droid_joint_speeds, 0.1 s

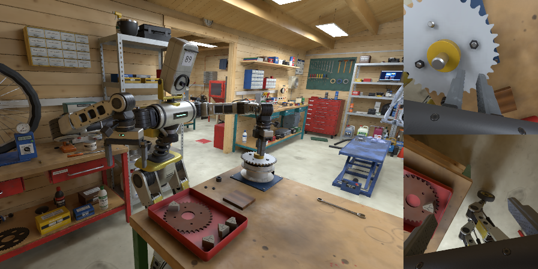R joints 98 106 -72 125 -77 112 80, 239 -437 211, 0 0 -100, -86 -51 0, 110. L joints 96 23 -87 75 -86 96 -82, 523 109 163, 0 0 -100, 72 -70 0, 19. Torso joints 416. Base. Camera 826 -851 500, -54 80 -26, 82 57 3

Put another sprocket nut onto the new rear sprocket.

[0.00, -0.01, 0.01, -0.01, 0.01, 0.01, 0.01, 0.00, -0.01, -0.19, -0.02, 0.39, 0.04, -0.04, 2.53, 0.80, -0.004, 0.000, 0.000, 0.00]
